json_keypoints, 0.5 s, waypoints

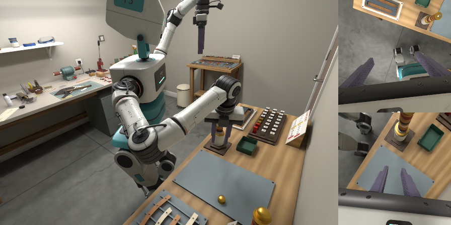R 446 -247 152, 0 22 -97, 100 0 0, 38. L 337 160 439, 0 0 -100, 0 -100 0, 128. Base. Camera 389 -832 604, -22 85 -49, 97 22 -5
{"right": {"points": [446.1, -274.0, 268.8, 416.9, -247.1, 151.9, 475.2, -247.3, 151.8]}, "left": {"points": [336.6, 160.5, 559.4, 336.8, 86.2, 439.6, 336.6, 234.2, 439.2]}, "base": [0.0, 0.0, 0.000]}

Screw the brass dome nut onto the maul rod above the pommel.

{"right": {"points": [461.0, -379.0, 203.4, 433.2, -390.4, 83.6, 482.8, -359.6, 83.4]}, "left": {"points": [336.6, 160.5, 559.2, 336.8, 86.3, 439.4, 336.6, 234.3, 439.1]}, "base": [-0.1, 0.0, 0.000]}
